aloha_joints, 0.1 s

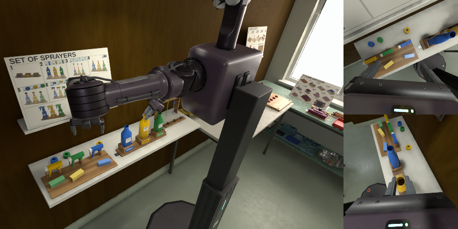R joints 73 34 -108 105 -28 -13 73, 431 47 1004, 17 58 -79, 96 -27 1, 22. L joints 105 88 -124 110 -57 -3 80, 424 398 1050, 23 -13 -97, -50 -87 0, 110. Torso joints 919. Base. Camera -351 731 1691, 55 -65 -53, -70 -70 13
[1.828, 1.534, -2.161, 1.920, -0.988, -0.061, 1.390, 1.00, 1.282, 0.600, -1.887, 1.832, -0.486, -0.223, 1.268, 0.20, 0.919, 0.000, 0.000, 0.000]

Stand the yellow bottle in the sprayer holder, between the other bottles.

[1.831, 1.539, -2.158, 1.927, -0.994, -0.063, 1.392, 1.00, 1.296, 0.582, -1.909, 1.818, -0.476, -0.216, 1.286, 0.00, 0.918, 0.000, 0.000, 0.000]
